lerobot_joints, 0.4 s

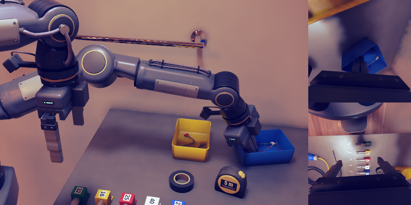R joints -60 33 -17 78 -5 84 46, 371 73 232, 0 0 -100, 0 100 0, 110. L joints 13 66 19 32 -49 57 -23, 770 350 31, 43 17 -89, 37 86 34, 2. Torso joints 515. Camera 610 -456 629, -12 86 -50, 99 14 0
{"right_j1.pos": -60.2, "right_j2.pos": 32.7, "right_j3.pos": -17.1, "right_j4.pos": 78.5, "right_j5.pos": -5.1, "right_j6.pos": 84.3, "right_j7.pos": 45.7, "right_grip.pos": 100, "left_j1.pos": 12.5, "left_j2.pos": 66.1, "left_j3.pos": 18.5, "left_j4.pos": 32.2, "left_j5.pos": -48.7, "left_j6.pos": 57.0, "left_j7.pos": -22.9, "left_grip.pos": 2, "t1.pos": 514.6}

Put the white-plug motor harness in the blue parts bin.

{"right_j1.pos": -60.2, "right_j2.pos": 32.7, "right_j3.pos": -17.1, "right_j4.pos": 78.5, "right_j5.pos": -5.1, "right_j6.pos": 84.3, "right_j7.pos": 45.7, "right_grip.pos": 100, "left_j1.pos": 12.3, "left_j2.pos": 67.2, "left_j3.pos": 18.8, "left_j4.pos": 30.4, "left_j5.pos": -48.4, "left_j6.pos": 57.9, "left_j7.pos": -24.6, "left_grip.pos": 0, "t1.pos": 514.6}
